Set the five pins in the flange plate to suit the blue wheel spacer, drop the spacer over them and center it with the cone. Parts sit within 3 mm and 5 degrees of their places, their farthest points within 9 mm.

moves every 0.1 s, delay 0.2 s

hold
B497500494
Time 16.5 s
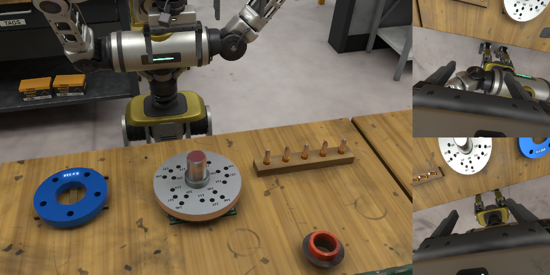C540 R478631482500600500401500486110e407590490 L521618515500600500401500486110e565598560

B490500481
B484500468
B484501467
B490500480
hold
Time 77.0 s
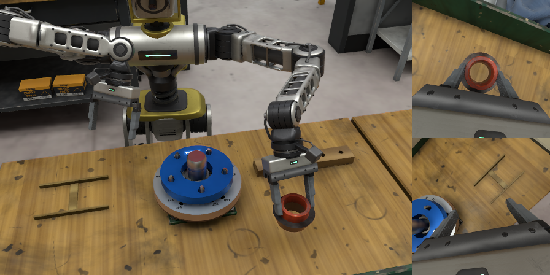C540 R435671456482586453407501537110e374611487 L545680401515587452404500471068e566640493

L458477529e495485500
L457478529e493487498
L457479529e490484497
L457479529
L456479529
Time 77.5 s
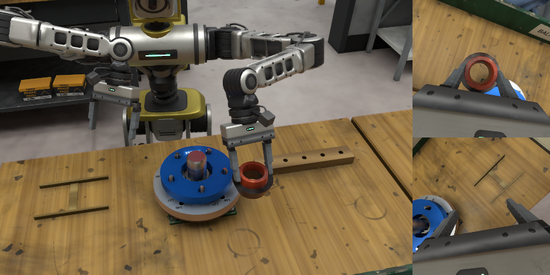C540 R435671456482586453407501537110e374611487 L522669416515587452404500471068e565633494

L456481530
L457485530
L460488528
L469496521
L480503513
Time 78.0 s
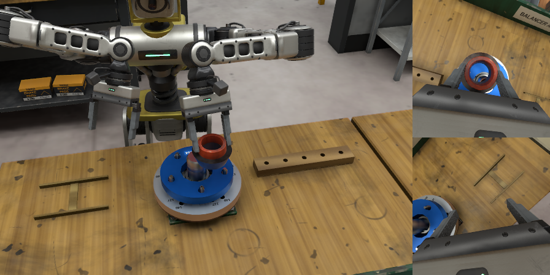C540 R435671456482586453407501537110e374611487 L499661432515587452404500471068e556624490

L492506506
L498504502
hold
hold
hold
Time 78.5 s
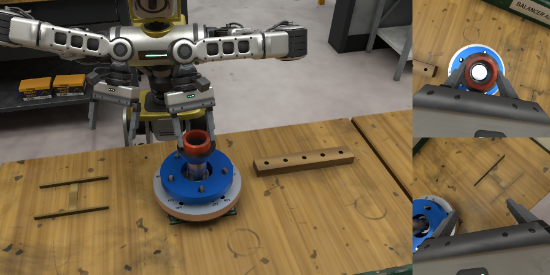C540 R435671456482586453407501537110e374611487 L492663436514587452404500471068e551623487

hold
L500504501
L500511500
L500517500
L500518501
L500520501
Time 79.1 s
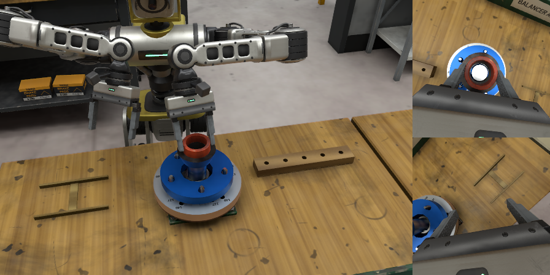C540 R435671456482586453407501537110e374611487 L492667436514587452404500471068e551624487

L500519501
L500516501
L500512501
L500510501
L500509501
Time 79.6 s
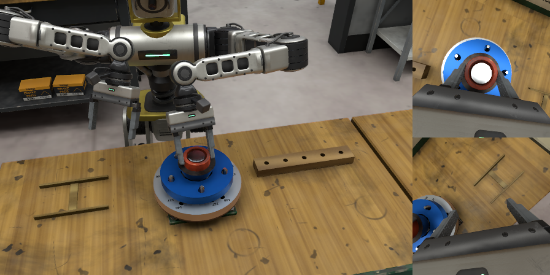C540 R435671456483586453407501537110e374611487 L492678436514587452404500471068e552629485

L500504501
hold
R500500500
hold
hold
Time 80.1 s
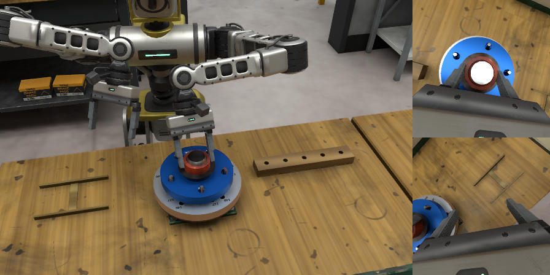C540 R435671456483586452407501537110e374611487 L491680436515586451404500471068e552631485

L501500500
L501500499501500500526
hold
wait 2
L500498500
L500491500
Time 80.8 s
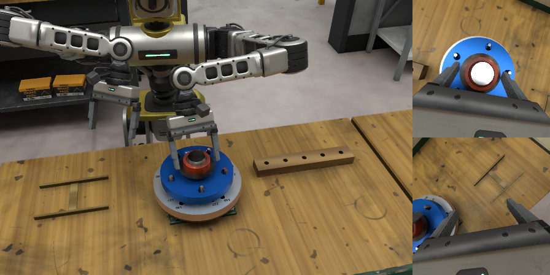C540 R435671456482586452407501537110e374611487 L492680436515586452404501471094e552631485

L500481501500500500516e500489504
L502468505e501482508
L504457510
L509456517
L512462523
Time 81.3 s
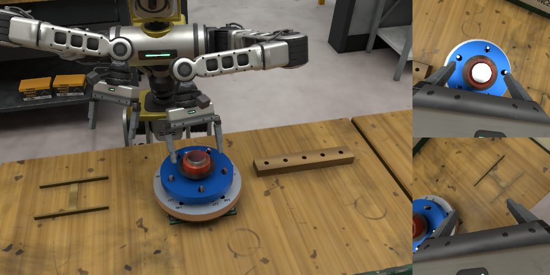C540 R435671456482586452407501537110e374611487 L492672437515586452404501472110e552626487

L512473522
L508484516
L504493508
hold
hold
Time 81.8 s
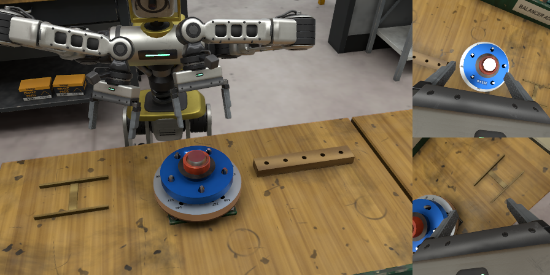C540 R435671456482586452407501537110e374611487 L497655447515586452404500472110e557619494

L500500500
hold
hold
hold
hold
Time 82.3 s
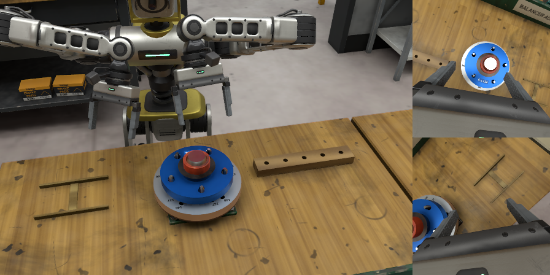C540 R435671456482586452407501537110e374611487 L497654448515586452404501471110e558619494

hold
hold
hold
hold
hold
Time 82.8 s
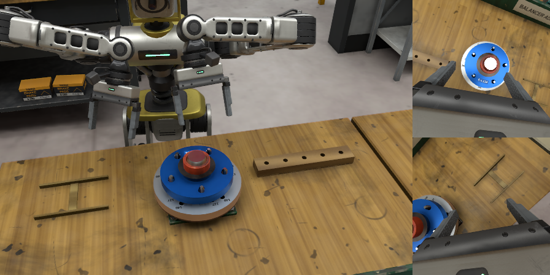C540 R435671456482586452407501537110e374611487 L497654448515586452404501471110e557619494

done
